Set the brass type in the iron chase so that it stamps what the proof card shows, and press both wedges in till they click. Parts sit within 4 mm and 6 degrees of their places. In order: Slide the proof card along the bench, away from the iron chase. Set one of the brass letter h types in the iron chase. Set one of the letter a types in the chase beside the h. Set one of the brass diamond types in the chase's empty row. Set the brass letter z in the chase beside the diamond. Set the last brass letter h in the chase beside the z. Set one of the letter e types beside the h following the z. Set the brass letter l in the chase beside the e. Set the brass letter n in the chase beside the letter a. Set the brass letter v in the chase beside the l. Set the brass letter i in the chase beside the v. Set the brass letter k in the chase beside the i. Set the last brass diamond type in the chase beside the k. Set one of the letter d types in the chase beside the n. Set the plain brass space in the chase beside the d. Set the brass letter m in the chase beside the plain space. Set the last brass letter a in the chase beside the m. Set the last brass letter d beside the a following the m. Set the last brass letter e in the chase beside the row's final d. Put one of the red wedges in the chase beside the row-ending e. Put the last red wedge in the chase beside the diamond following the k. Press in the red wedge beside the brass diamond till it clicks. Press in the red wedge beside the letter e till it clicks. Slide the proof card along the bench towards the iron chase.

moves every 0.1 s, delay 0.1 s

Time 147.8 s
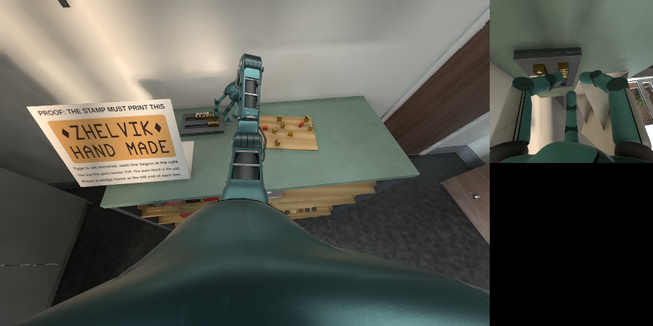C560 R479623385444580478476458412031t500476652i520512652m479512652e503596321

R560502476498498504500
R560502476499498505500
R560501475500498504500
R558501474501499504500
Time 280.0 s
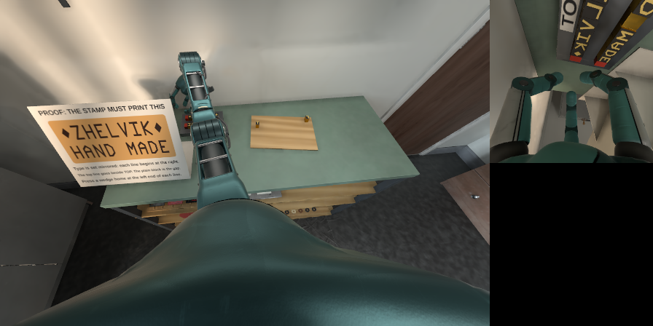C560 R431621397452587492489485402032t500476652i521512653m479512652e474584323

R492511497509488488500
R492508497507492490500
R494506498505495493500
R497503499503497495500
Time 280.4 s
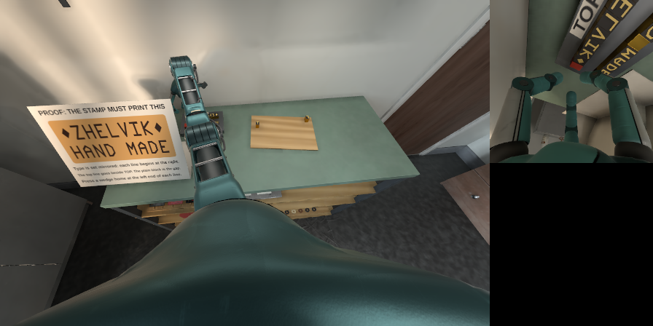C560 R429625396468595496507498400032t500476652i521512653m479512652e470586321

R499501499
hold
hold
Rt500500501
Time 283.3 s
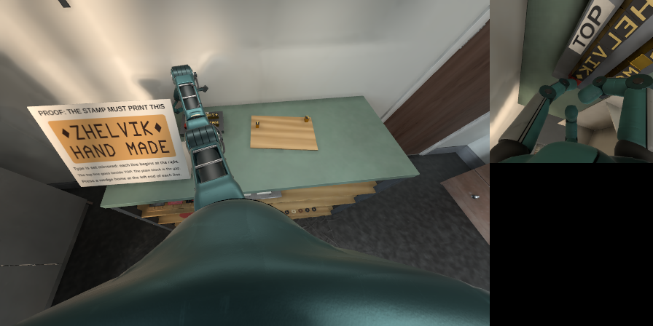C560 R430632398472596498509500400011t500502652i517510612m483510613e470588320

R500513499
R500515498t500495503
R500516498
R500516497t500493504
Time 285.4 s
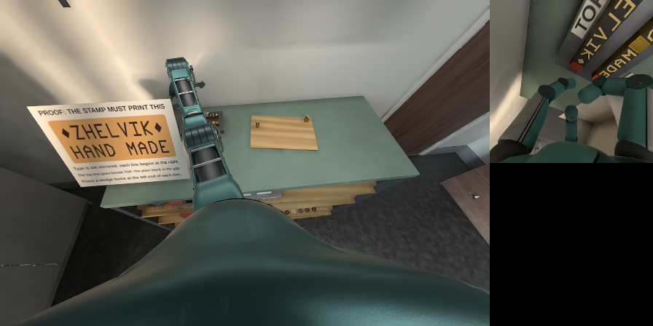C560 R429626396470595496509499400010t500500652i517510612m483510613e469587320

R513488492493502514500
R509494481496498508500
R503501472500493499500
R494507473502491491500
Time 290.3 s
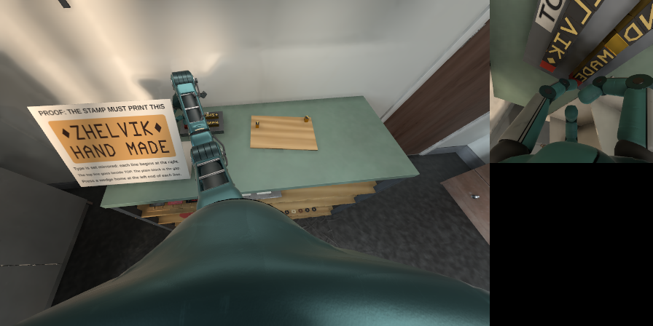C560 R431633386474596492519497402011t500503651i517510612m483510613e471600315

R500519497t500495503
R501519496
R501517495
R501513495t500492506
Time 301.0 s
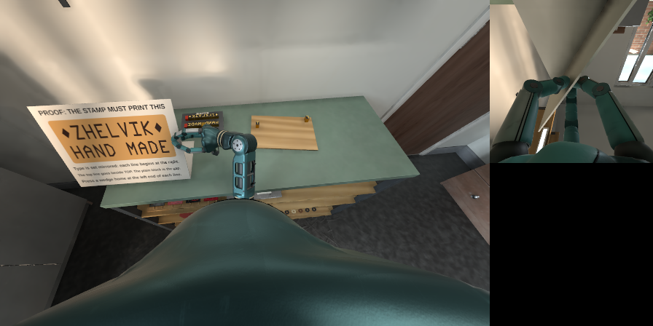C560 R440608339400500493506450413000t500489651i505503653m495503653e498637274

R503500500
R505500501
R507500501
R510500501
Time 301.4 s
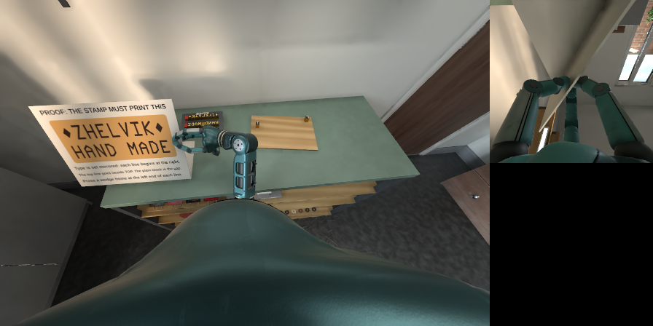C560 R441608339400500493506450414000t500489651i505503653m495503653e498637274

R512500501
R514500501
R516500501
R518500501
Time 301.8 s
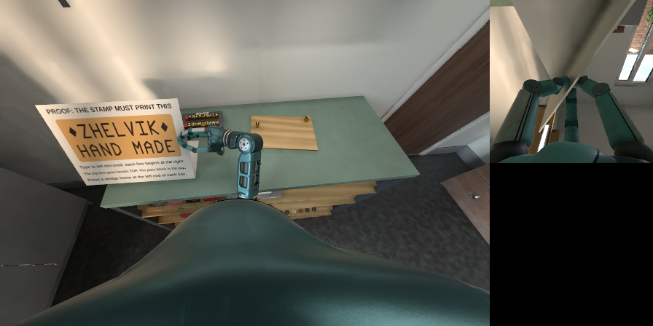C560 R446608339400500493506450414000t500489651i505503653m495503653e500637274

R520500502
R521500501
R522500502
R523500502
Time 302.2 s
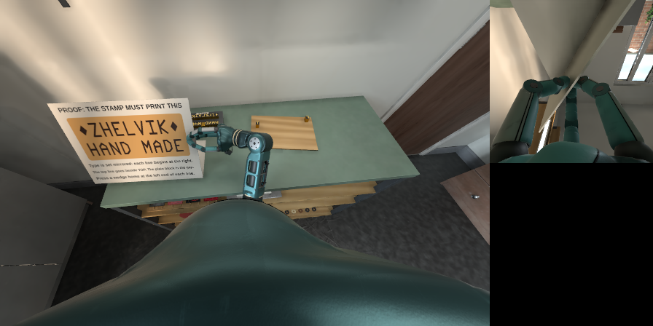C560 R454608339400500493506450414000t500489651i505503653m495503653e503637275

R524500502
R524500502
R524500502
R525500502
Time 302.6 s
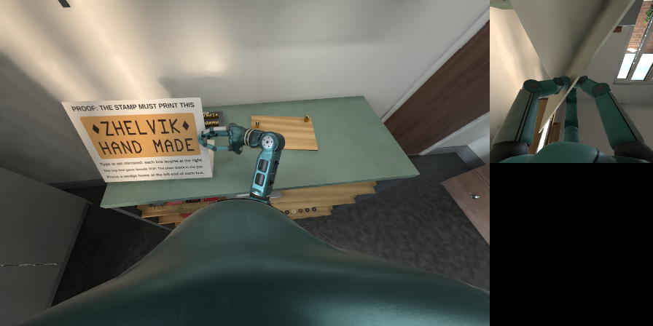C560 R464608340400500493506450414000t500489651i505503653m495503653e507636276

R524500502
R523500502
R522500501
R522500501
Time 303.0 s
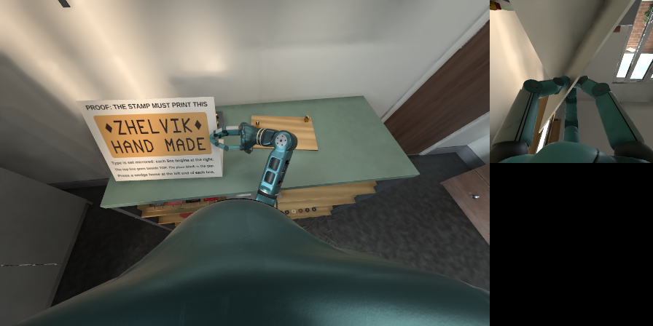C560 R474608341400500493506450414000t500489651i505503653m495503653e511634278

R521500502
R519500502
R517500501
R514500501
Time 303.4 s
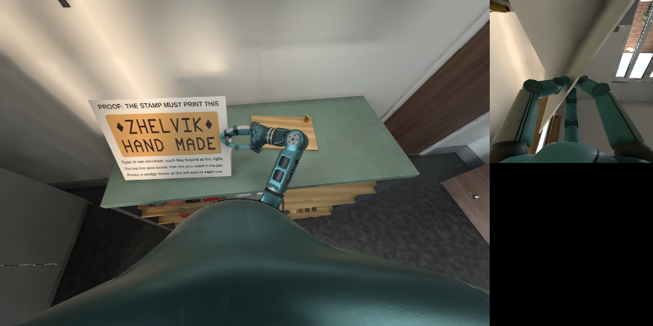C560 R483608341400500493506450414000t500489651i505503653m495503653e515633280

R513500501
R511500501
R509500501
R506500500
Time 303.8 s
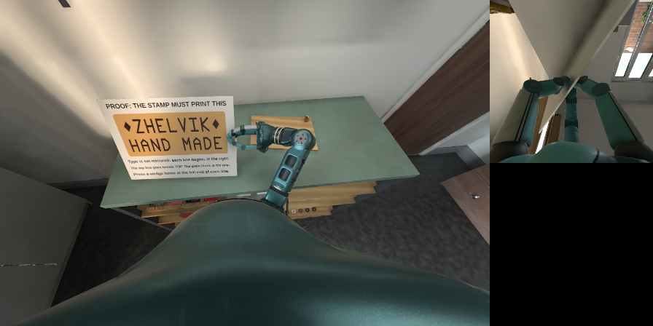C560 R488608342400500493506450414000t500489651i505503653m495503653e518632281

R503500500
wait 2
Rt500509495i485491490m515491490
Rt500499500i499500500m501500500
Ri501500500m499500500
Rt500499500i501501500m499501500
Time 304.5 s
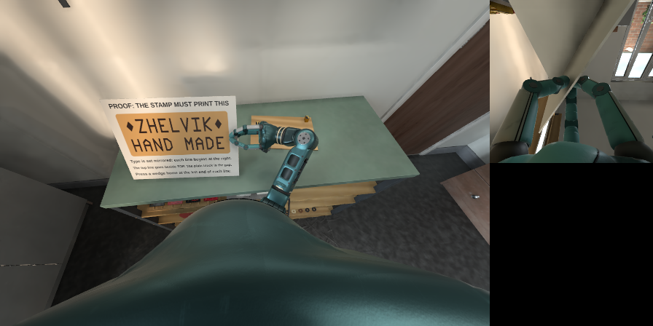C560 R490608342400500493506450414001t500487651i506503654m493504653e519631281

Rt500499499i501501499m499501499
Rt500498499i502501499m498501499
Rt500490500i511506498m490506499
Rt500487501i516510498m485509499
Rt500490502i514508499m488507500
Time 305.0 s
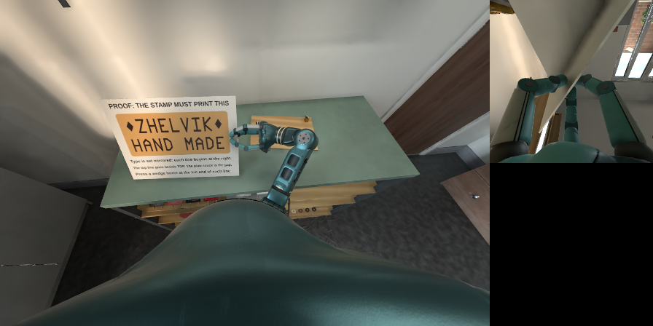C560 R490608342400500493506450414014t500481651i511507652m488507652e519631281

Rt500497501i507504500m494503500
R502500500t500496501i504502501m496502501
R506500500i503502501m496502500
R511500501t500498500
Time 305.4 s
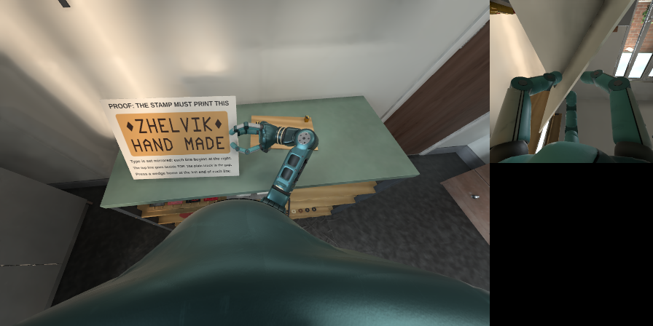C560 R490608342400500493506450414035t500473653i522513652m479512652e519631281

R516500501
R520499502t500496500i504502500m495503500
R522500502501499498500t500490500i509505500m491505500
R520500501504499494500t500485500i513507500m487507500
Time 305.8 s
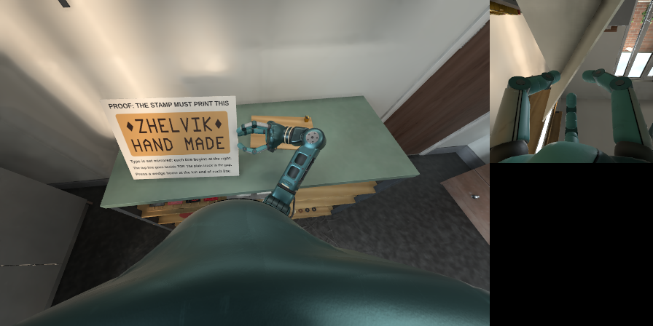C560 R497608342400500493506450414043t500470653i526515653m474515652e522630282

R515500501508499488500t500483500i516509500m485509500
R510500500511499481500t500482500i516509500m484509500
R508500501513499477500t500482500i517510500m483510500
R509500501515499474500t500482500i517510500m483510500
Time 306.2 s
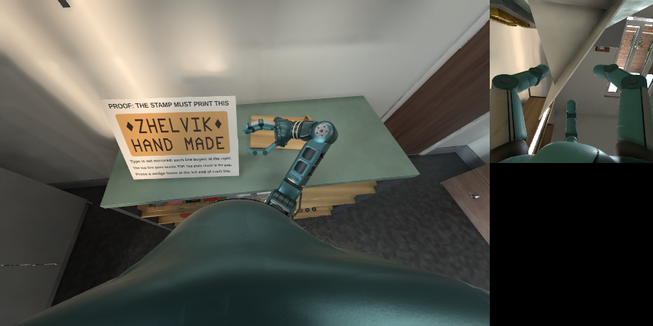C560 R503608343403522493498460408083t500449653i543525653m457525653e527626286

R511500501515499473500t500482500i517510500m483510500
R516501501514503473500t500482500i516509500m484509500
R522502501513509475500t500484500i516509499m484509500
R527501501509516484500t500488500i512507499m488507499
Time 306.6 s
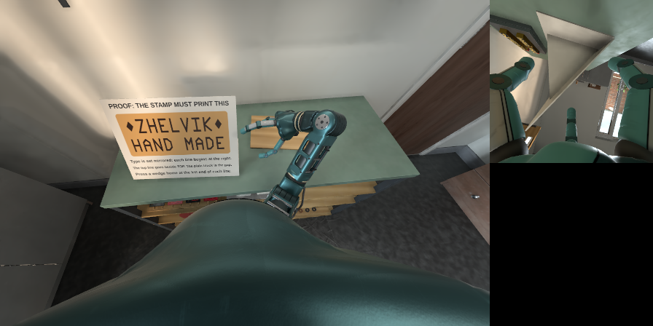C560 R510610343419558504484484403129t500427653i563536653m437536653e528623289

R529500502505523497500t500492500
R526500502502525509500t500494499m497502500
R519499502500522515500t500497499
R513499502499517516500t500500499
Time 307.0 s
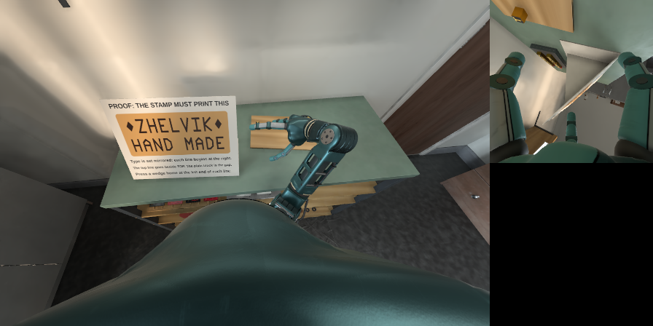C560 R521610345425558532454490412148t500415653i573542652m427542652e530627282

R508499502500512515500t500501500
R505499501500508512500
R503499500500505509500
R502500500500503505500
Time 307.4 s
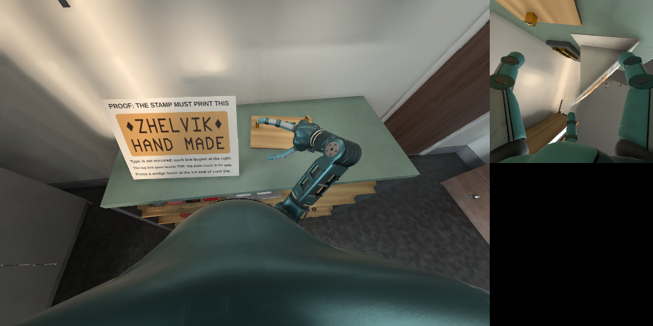C560 R524609346422543545443479420148t500416652i573542652m427542653e529630276

R501500500500502502500
hold
hold
hold
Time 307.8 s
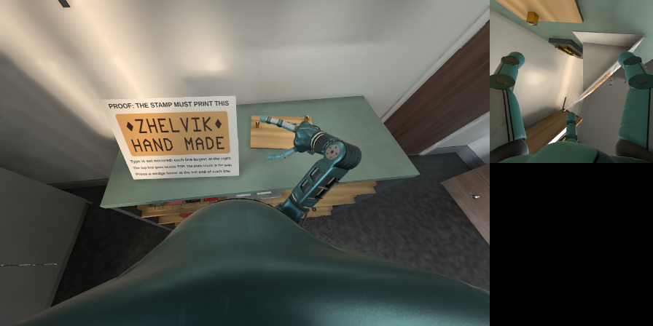C560 R525609346421540547442477422148t500416652i573542652m427542653e528631275

hold
hold
hold
hold
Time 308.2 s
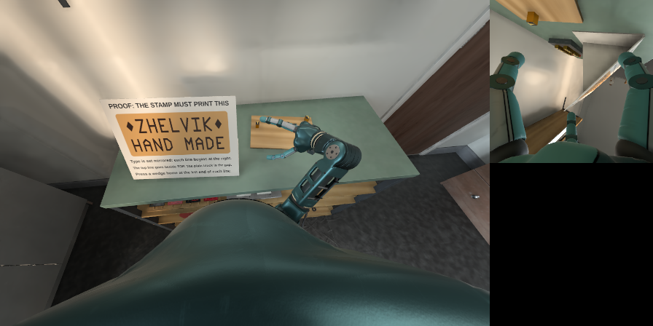C560 R525609346421540547442477422148t500416652i573542652m427542653e528631275

hold
hold
hold
hold
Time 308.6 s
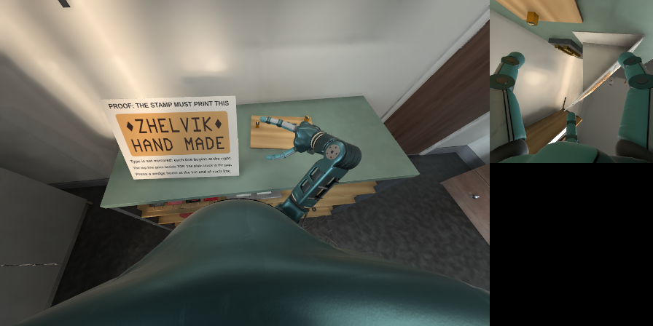C560 R525609346421540547442477422148t500416652i573542652m427542653e528631275

done
